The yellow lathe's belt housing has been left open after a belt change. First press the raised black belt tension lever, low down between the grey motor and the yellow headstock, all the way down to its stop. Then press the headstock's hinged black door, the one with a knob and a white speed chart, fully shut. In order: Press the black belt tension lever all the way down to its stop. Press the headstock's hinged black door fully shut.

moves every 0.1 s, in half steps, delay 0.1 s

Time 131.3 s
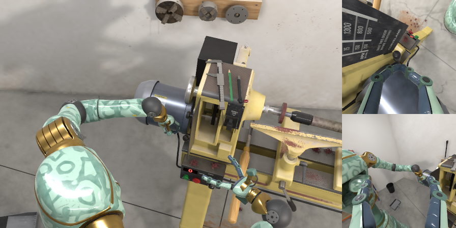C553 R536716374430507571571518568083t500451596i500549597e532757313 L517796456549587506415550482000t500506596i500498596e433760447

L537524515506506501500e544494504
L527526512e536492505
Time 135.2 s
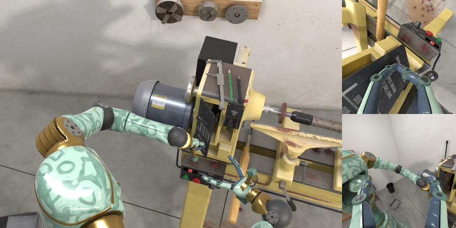C553 R536716374430507571571518568083t500451596i500549597e532757313 L539805445552579532418557494000t500502594i500496598e456760443

L530498522516494501500t500501500e545480496
L526498523514496502500i500506497e539480495
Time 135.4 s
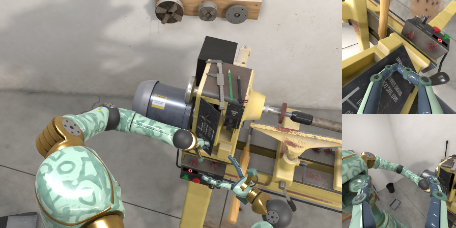C553 R536716374430507571571518568083t500451596i500549597e532757313 L543805448551577537418557495000t500502594i500496597e461758442

L518498524511496501500e535480496
L513498520508496501500e528484496
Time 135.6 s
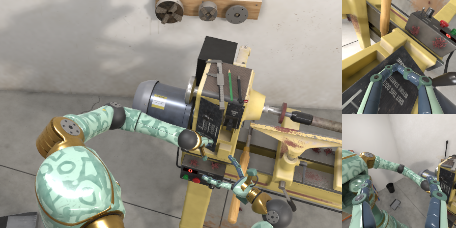C553 R536716374430507571571518568083t500451596i500549597e532757313 L546805450550576542417556497000t500503593i500496597e464756442

L509498518507498502500e522488496
L505498514e516490498
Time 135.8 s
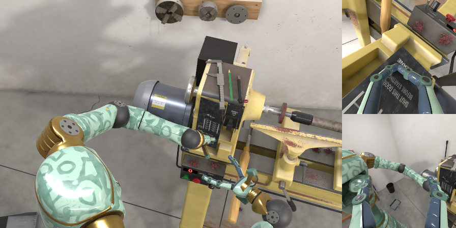C553 R536716374430507571571518568083t500451596i500549597e532757313 L547805453549575545417556497000t500503593i500496597e466755442

L503498508503500500500e512492499
Le509494498
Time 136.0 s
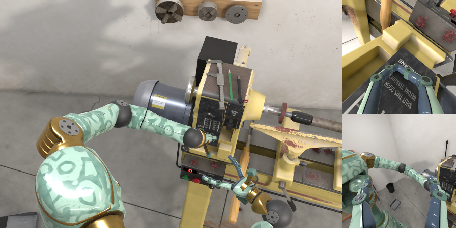C553 R536716373430507571571518568083t500451596i500549597e532757313 L548805454549575546417555498000t500504593i500498597e467754442

Li500504498
Lt500500499i500503498
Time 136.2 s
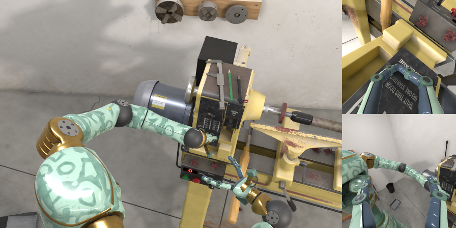C553 R536716373430507571571518568083t500450596i500549597e532757313 L548805454549574546417555499000t500504594i500498596e467753442

Lt500500499
Lt500501500
L493498498t500500501
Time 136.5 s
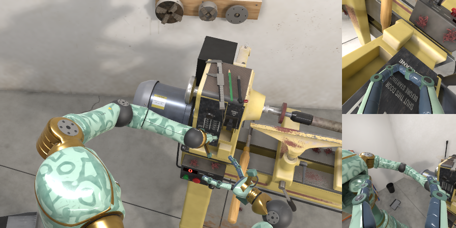C553 R536716373430507571571518568083t500451596i500549597e532757313 L548805454549574546417555499000t500505593i500498596e468753442

L491496489t500501501i500501500
L486492475t500513505i500489504
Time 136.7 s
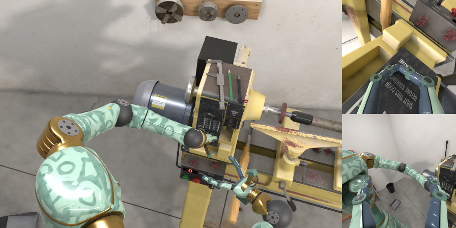C553 R536716374430507571571518568083t500451596i500549597e532757313 L548805453548574546417555498000t500505593i500497596e467753442

L481486462497500500500t500531506i500465505
L474480450492500503500t500544502i500453500
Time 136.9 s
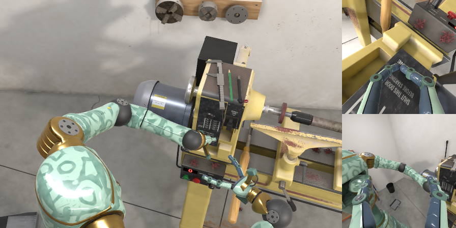C553 R536716374430507571571518568083t500450596i500549597e532757313 L546804449548575546417555498017t500516598i500488600e466754443

L466474446491500507500t500535498
L459466443486502511500
